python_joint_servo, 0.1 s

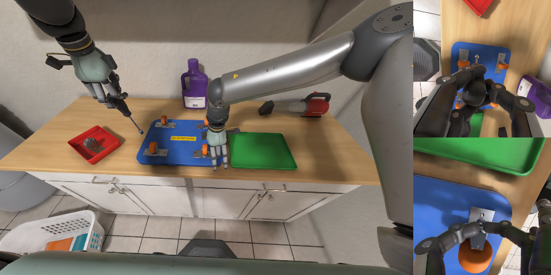R joints 118 8 -124 99 -56 23 -16, 507 -16 46, 0 1 -100, -96 -29 0, 4, tips 0 -13 129, 23 85 142, 0 9 131, -23 82 143. L joints 160 41 -137 108 -76 33 -32, 517 305 308, 25 5 -97, 96 6 26, 24, tips 0 10 144, 23 -3 147, 0 -31 146, -23 11 140. Torso joints 697. Base. Camera 134 5 543, 68 2 -74, 4 -100 0
right.servo_j([2.068, 0.133, -2.158, 1.736, -0.974, 0.406, -0.282])
right.gripper.move(0.004)
right.move_thumb(0.000, -0.013, 0.129)
right.move_index(0.023, 0.085, 0.142)
right.move_middle(0.000, 0.009, 0.131)
right.move_ring(-0.023, 0.082, 0.143)
left.servo_j([2.786, 0.713, -2.383, 1.894, -1.318, 0.579, -0.553])
left.gripper.move(0.024)
left.move_thumb(0.000, 0.010, 0.144)
left.move_index(0.023, -0.003, 0.147)
left.move_middle(0.000, -0.031, 0.146)
left.move_ring(-0.023, 0.011, 0.140)
torso.move(0.697)
base.move(0.000, 0.000, 0.000)

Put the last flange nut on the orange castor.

right.servo_j([2.049, 0.130, -2.166, 1.733, -0.967, 0.388, -0.282])
right.gripper.move(0.000)
right.move_thumb(0.000, -0.009, 0.127)
right.move_middle(0.000, 0.003, 0.128)
left.servo_j([2.787, 0.713, -2.382, 1.894, -1.319, 0.579, -0.553])
left.gripper.move(0.009)
left.move_thumb(0.000, -0.004, 0.138)
left.move_index(0.023, -0.004, 0.147)
left.move_middle(0.000, -0.007, 0.138)
